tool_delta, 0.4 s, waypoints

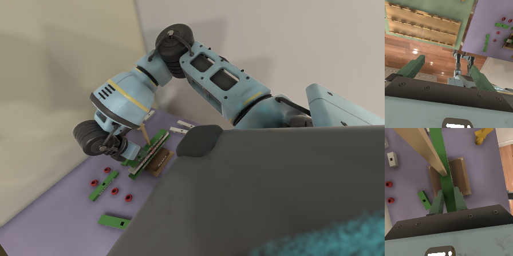R -207 435 297, 21 90 39, 89 0 -46, 24. L -385 1 -270, 0 100 0, 46 0 89, 110. Base. Head -63 45. Camera 549, 0 71 71, 100 0 0

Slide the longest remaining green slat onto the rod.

R499500501500499500514 L500500500 B500500500
